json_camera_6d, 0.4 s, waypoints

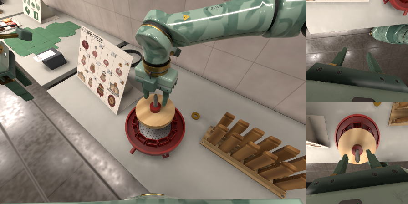R 9 -12 453, 0 62 79, 89 36 -28, 56. L -377 -39 406, 1 62 79, 53 66 -53, 61. Base. Head -1 52. Camera 1434, 0 -62 -79
{"right": {"position": [0.009, -0.012, 0.453], "rotation": [0.463, -0.698, 0.547, 0.887, 0.365, -0.285], "gripper": 0.056}, "left": {"position": [-0.377, -0.039, 0.406], "rotation": [0.846, -0.425, 0.323, 0.533, 0.663, -0.526], "gripper": 0.061}, "base": [0.000, 0.000, 0.000], "head": [-0.014, 0.906]}

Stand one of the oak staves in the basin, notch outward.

{"right": {"position": [0.009, -0.044, 0.412], "rotation": [0.470, -0.697, 0.541, 0.882, 0.372, -0.288], "gripper": 0.056}, "left": {"position": [-0.377, -0.039, 0.406], "rotation": [0.846, -0.424, 0.323, 0.533, 0.662, -0.526], "gripper": 0.061}, "base": [0.000, 0.000, 0.000], "head": [-0.014, 0.906]}
